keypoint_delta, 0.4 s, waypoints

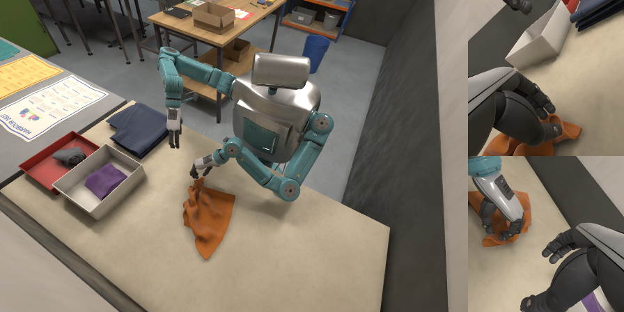R -189 711 634, 0 100 -4, -3 -4 -100, 67, tips 15 6 124, 22 88 125, 4 88 126. L -88 827 535, -16 99 -4, 96 16 24, 17, tips 15 -31 124, 21 -63 125, 4 -63 125. Base. Camera 1684, 6 79 61, 100 -7 0

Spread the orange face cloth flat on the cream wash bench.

R500500500500501504500500495t500500500i500499500m500500500 L540480465528500511509504497t500504500i500496500m500497500 B500500500
